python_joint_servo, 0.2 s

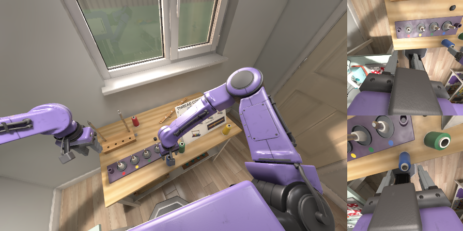R joints 113 19 42 117 -71 -54 96, 382 -84 134, 0 0 -100, 7 -100 0, 66. L joints 155 42 27 123 -35 -74 62, 420 228 330, 0 0 -100, -9 -100 0, 40. Torso joints 829. Base. Camera 124 -24 782, 62 -20 -76, -31 -95 0
right.servo_j([1.970, 0.337, 0.739, 2.040, -1.242, -0.935, 1.680])
right.gripper.move(0.066)
left.servo_j([2.702, 0.733, 0.463, 2.140, -0.608, -1.291, 1.076])
left.gripper.move(0.040)
torso.move(0.829)
base.move(0.000, 0.000, 0.000)

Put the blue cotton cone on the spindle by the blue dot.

right.servo_j([1.920, 0.306, 0.718, 2.001, -1.292, -0.900, 1.691])
left.servo_j([2.701, 0.733, 0.463, 2.139, -0.608, -1.291, 1.075])
